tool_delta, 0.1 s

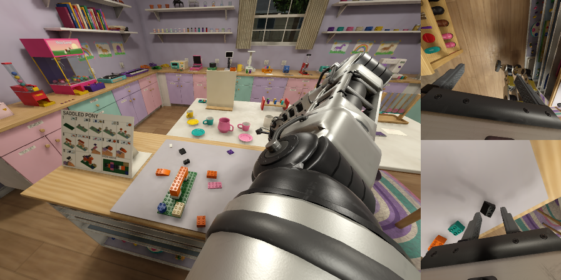R 294 496 513, 0 100 0, 54 0 84, 42. L -473 183 -258, 0 100 0, 53 0 85, 110. Base. Head -58 36. Camera 560, 0 59 81, 100 0 0

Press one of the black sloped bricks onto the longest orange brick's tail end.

R498498500500500459500 L500500500 B500500500 E501500
